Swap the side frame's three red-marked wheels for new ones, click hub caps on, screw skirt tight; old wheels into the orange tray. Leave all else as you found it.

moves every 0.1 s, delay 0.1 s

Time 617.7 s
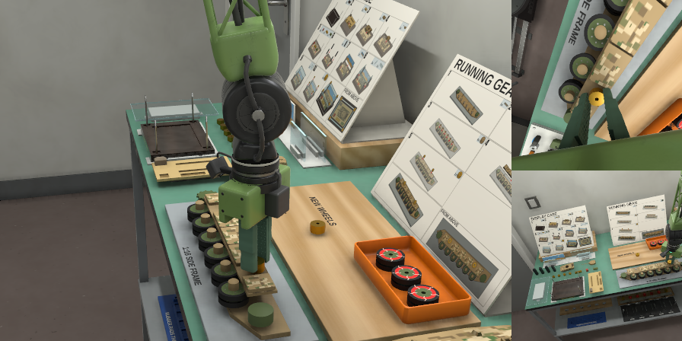C523 R497637474500600500562500578022e463463472

R500500500500490500500
hold
hold
hold
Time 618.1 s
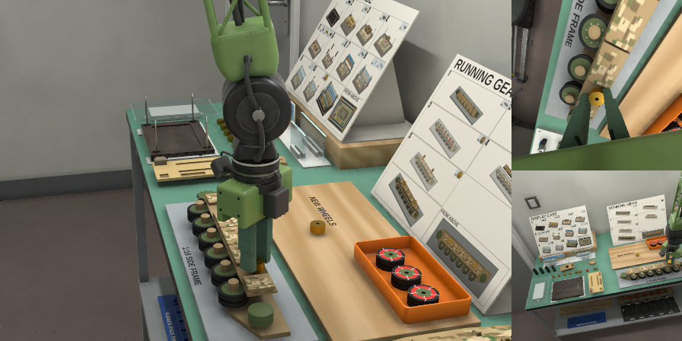C523 R497637474500600500559500580022e463463472

hold
R500500500500517500500
R500500500500534500500
R500500500500540500500
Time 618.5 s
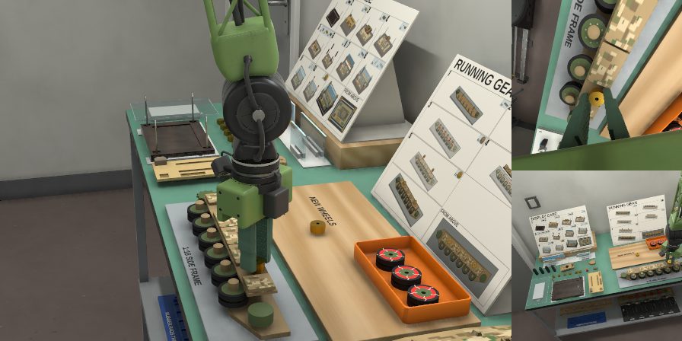C523 R497637474500600500573500569022e463463472

R500500500500538500500
R500500500500524500500
R500500500500509500500
hold
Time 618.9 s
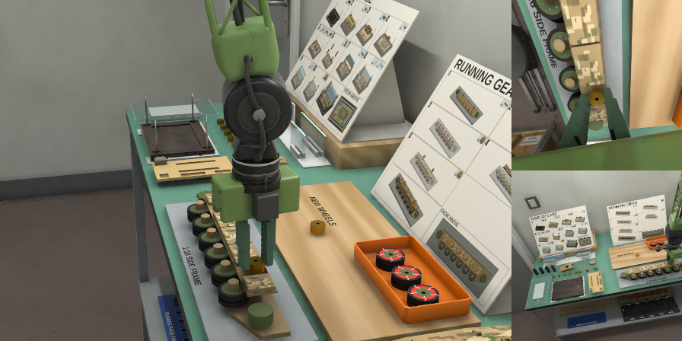C523 R497637474500600500595500532024e463463472

hold
R500500500500501500511
hold
hold
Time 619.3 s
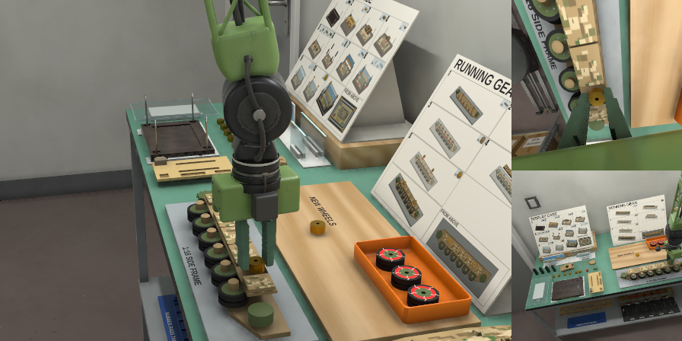C523 R497637474500600500595500532034e463463472

hold
R500496500
R500489500500499500500
R502486504500495500500
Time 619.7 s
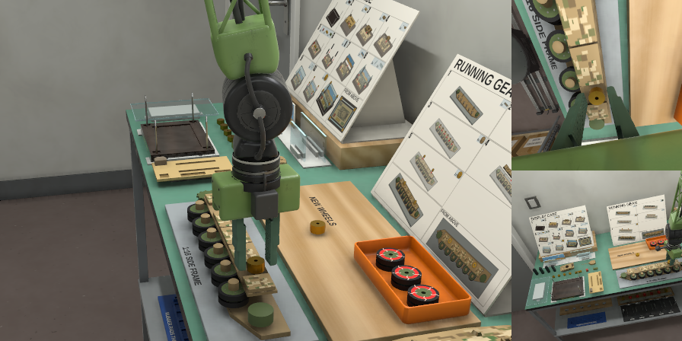C523 R497635474500600500595500532034e462461472

R507487512500488500500
R510491518500484500500
R511495521500483500500
R512498522500483500500
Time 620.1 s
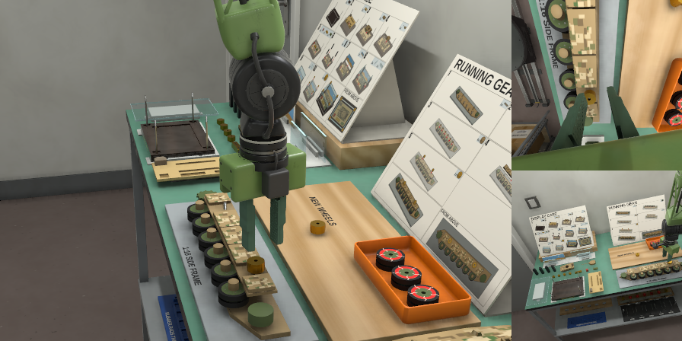C523 R501630481500600500586500552034e461458478

R512500522500483500500
R512500522500483500500
R513500521500483500500
R513500521500483500500
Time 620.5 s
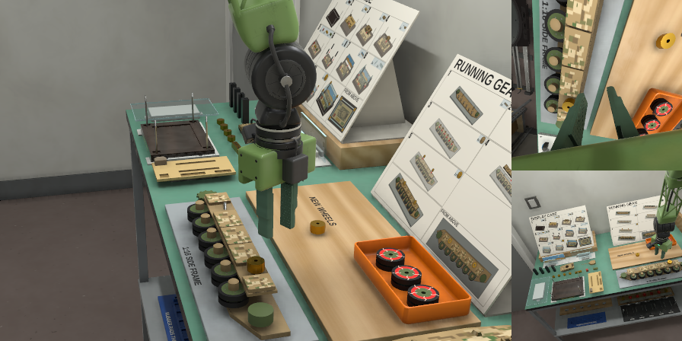C523 R506630490500600500569500572034e461461485

R512500522500482500500
R512500522500482500500
R512500522500483500500
R512500522500483500500
